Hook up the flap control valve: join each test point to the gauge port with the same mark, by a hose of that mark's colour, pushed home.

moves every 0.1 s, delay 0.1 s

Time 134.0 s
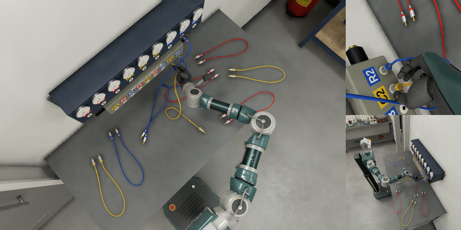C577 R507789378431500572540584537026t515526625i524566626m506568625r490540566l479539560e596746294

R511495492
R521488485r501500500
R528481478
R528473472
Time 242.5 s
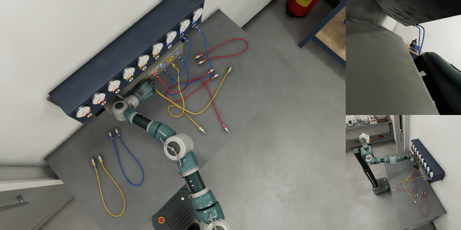C577 R474787355531580551564442551009t513533625i524556626m505558625r490543556l478542551e509742272

Rt501499500i500501500m503501500
R500499498t501499500i500502500m501502500
R501499497501499501500t501498499m500502499
R505499494505496504500t501495499i500506499m500505499r500499501l500499501
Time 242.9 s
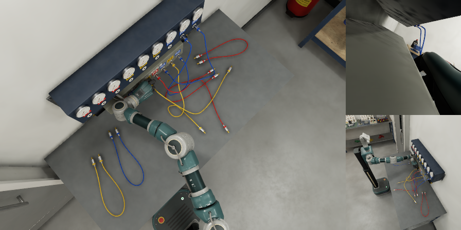C577 R473788355530580551563443552014t513531625i524559626m506560626r490543556l478542551e510741272

R510500490511492508500t501494500i500510499m500509499r500497503l500500503
R514500487516490516500t501496500i499508499m500507500r500498506l500499503
R515501486517489524500t501499500i499504500m500503500r500499504l501497504
R513501488514491531500r500500503l501498505
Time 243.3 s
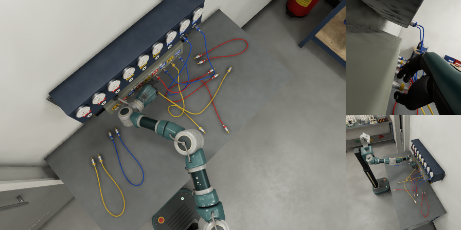C577 R476788353517575563565443551027t514526624i524568625m506568625r490540559l478541554e523737276

R510502491511494534500i500499500r500500502l500500503
R507501495507498536500i500499500r500500502l500501503
R506502496503499536500r500500502l500500502
R505501497500500536500r500500502
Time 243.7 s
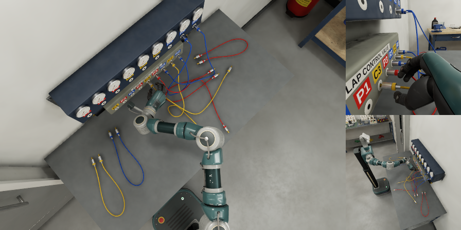C577 R479788350479563575581469550027t515526624i524568625m506568625r490540563l478540558e542738278

R505502498498501536500r500500502
R504501498496502536500r500500502
R503502499494502536500
R503502499493503536500
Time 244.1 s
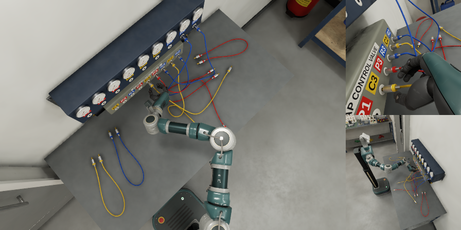C577 R480788350452547574587513548027t515526624i524567625m506568625r490540565l478539559e555741278

R503502499493503536500
R502502498492502535500
R502502498491502535500e524507493
R501502499490502535500
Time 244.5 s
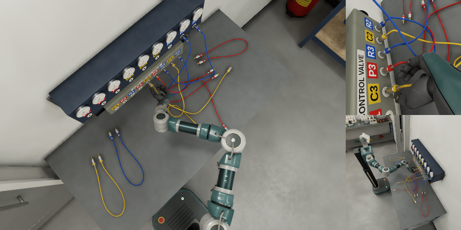C577 R480789350436526572571557541027t515526624i524567625m506568625r490540566l478539559e566746275

R501502499490502534500
R501502498491502529500
R501502498493501523500
R500501498496501513500
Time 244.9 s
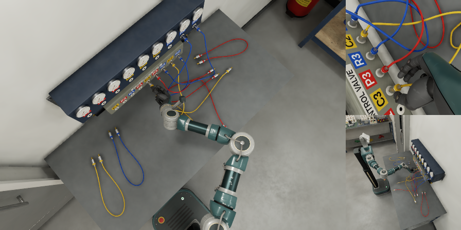C577 R481789350431505572538588529027t515526624i524567625m506568625r490540566l478539559e574748273

hold
hold
hold
hold
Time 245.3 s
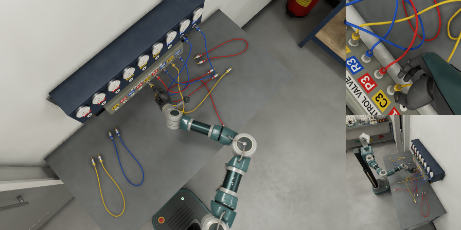C577 R481789350431500573528593526027t515526624i524567625m506568625r490540566l478539559e576749272

Rt501507500i497493500m498493500
Rt501513500i498491500m498489501
Ri498491500m498489500
Ri500492500m500492500
hold
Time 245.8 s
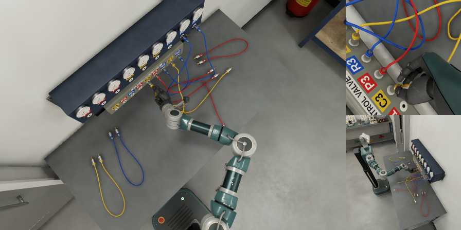C577 R481789350431500573528593526006t516537624i521558625m504557626r490540566l478539559e576749272

Ri500497500
hold
Rm499498499
hold
Rm499497498
Rm500499499
Rm501500500
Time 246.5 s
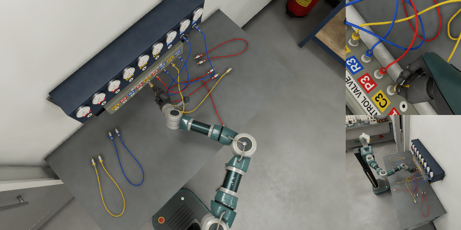C577 R481789350431500573528593526001t515539624i521555625m503554625r490540566l478539559e576749272

hold
R498498499
R497498501500499501500
R495498503
R495498504m500499500
R494497504t500501501m500498500
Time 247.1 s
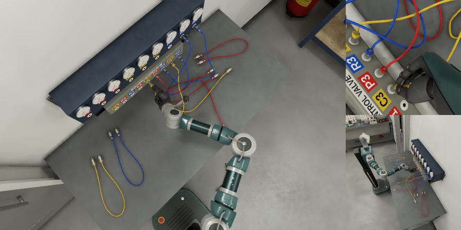C577 R480789350431500572527593526001t516538624i521555625m504555625r490540566l478539559e575749272

R493496505t500503501
R491496506501500500500t499505500m500501502
R490496506t499507499m500504504
R487496508t499509497m500506505
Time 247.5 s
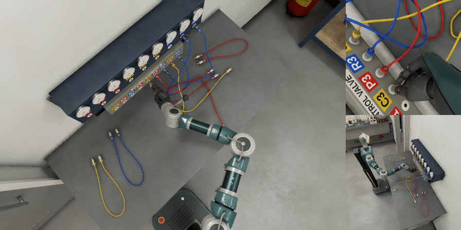C577 R480789351431501572527593525001t516537626i521555625m504552624r490540566l478539559e574749273

R485496510e487497505
R483495511e486497505
R483495511t497501498m500504503e487496505
R484494509t495499497m499506504e488499504
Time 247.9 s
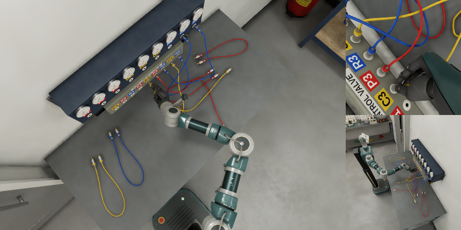C577 R479789352431501573528593525000t517540625i521555625m504553623r490540566l478539559e572749273

Rt495499497m499506505
R488495505t494500497m499504505
R494495501t494501499m500503504
R498496497t494504501m500502504
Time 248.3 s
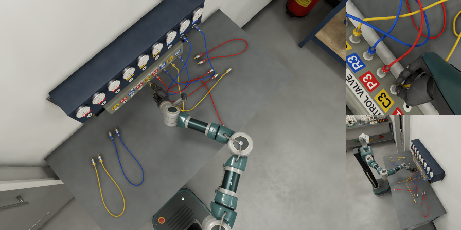C577 R478789353431501573528593525001t516537623i521555625m504552622r490540566l478539559e571749274

R500497496
R500498496m500502504
Rm500503504
Rt499503500m500504504
